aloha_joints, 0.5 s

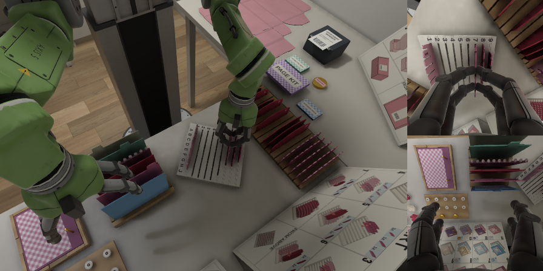R joints 19 -26 86 48 128 138 19, 453 -323 230, 0 0 -100, 0 100 0, 126, tips 18 -74 147, 18 74 147, -18 74 147, -18 -74 147. L joints -25 -15 35 80 40 -116 -73, 421 31 85, 7 -7 -99, 72 69 0, 0, tips 18 6 146, 18 -5 145, -18 -5 146, -18 6 145. Torso joints 841. Base. Camera 643 -239 654, -41 31 -86, 56 83 4
[-0.432, -0.265, 0.609, 1.399, 0.705, -2.018, -1.269, 0.00, 0.018, 0.006, 0.146, 0.018, -0.005, 0.145, -0.018, -0.005, 0.146, -0.018, 0.006, 0.145, 0.325, -0.451, 1.496, 0.838, 2.226, 2.408, 0.330, 1.00, 0.018, -0.074, 0.147, 0.018, 0.074, 0.147, -0.018, 0.074, 0.147, -0.018, -0.074, 0.147, 0.841, 0.000, 0.000, 0.000]

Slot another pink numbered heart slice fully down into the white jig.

[-0.431, -0.258, 0.594, 1.390, 0.695, -1.987, -1.277, 0.00, 0.018, -0.026, 0.124, 0.018, 0.036, 0.111, -0.018, 0.037, 0.111, -0.018, -0.035, 0.111, 0.325, -0.451, 1.495, 0.837, 2.226, 2.408, 0.330, 1.00, 0.018, -0.074, 0.147, 0.018, 0.074, 0.147, -0.018, 0.074, 0.147, -0.018, -0.074, 0.147, 0.841, 0.000, 0.000, 0.000]
